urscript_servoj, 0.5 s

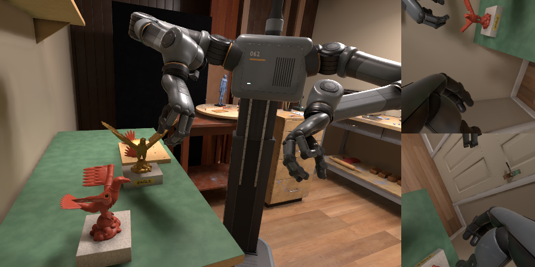R joints 73 92 -81 126 70 -54 7, 545 -288 307, 6 -43 -90, 69 67 -27, 35, tips 16 21 123, 26 73 124, 6 72 125, -13 40 67. L joints 58 57 -80 120 12 -50 22, 586 45 268, 63 26 -73, -38 92 -1, 35, tips 17 -21 123, 26 -73 124, 6 -72 124, -13 -40 67. Torso joints 802. Base. Camera 1063 -148 476, -95 -11 -29, -13 99 7
servoj([1.2681, 1.5992, -1.4174, 2.2050, 1.2198, -0.9373, 0.1168]) # right
rq_move(163) # right
set_thumb([0.016, 0.021, 0.123]) # right
set_index([0.026, 0.073, 0.124]) # right
set_middle([0.006, 0.072, 0.125]) # right
set_ring([-0.013, 0.040, 0.067]) # right
servoj([1.0203, 1.0009, -1.3931, 2.0902, 0.2171, -0.8741, 0.3802]) # left
rq_move(163) # left
set_thumb([0.017, -0.021, 0.123]) # left
set_index([0.026, -0.073, 0.124]) # left
set_middle([0.006, -0.072, 0.124]) # left
set_ring([-0.013, -0.040, 0.067]) # left
set_torso([0.802])
set_base([0.000, 0.000, 0.0000])

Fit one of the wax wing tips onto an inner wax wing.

servoj([1.2677, 1.6006, -1.4178, 2.2050, 1.2210, -0.9361, 0.1155]) # right
set_middle([0.006, 0.072, 0.124]) # right
set_ring([-0.013, 0.041, 0.066]) # right
servoj([1.0218, 0.9978, -1.3933, 2.0902, 0.2178, -0.8774, 0.3801]) # left
set_base([0.000, 0.000, -0.0586])
